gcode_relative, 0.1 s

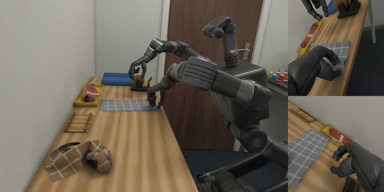R 537 -212 908, 5 22 -98, 99 12 7, 23, tips 15 28 124, 24 65 125, 6 66 125, -10 40 66, -22 39 59. L 446 -43 816, 0 -3 -100, -70 71 -2, 16, tips 14 -31 124, 24 -63 125, 6 -62 125, -10 -40 66, -21 -39 59. Base. Camera 627 1052 1231, -10 -94 -32, -99 9 6

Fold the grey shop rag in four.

T1 G91 G1 X0.0 Y0.0 Z0.0 A0.0 B0.0 C0.0 S22.9
T2 G91 G1 X0.0 Y0.0 Z0.0 A0.0 B0.0 C0.0 S8.6
T2 M100 (thumb) 0.9 -10.5 -3.0
T2 M100 (index) -1.0 6.0 -1.0
T2 M100 (middle) 0.0 4.6 -1.9
T2 M100 (little) -0.3 0.0 -1.0
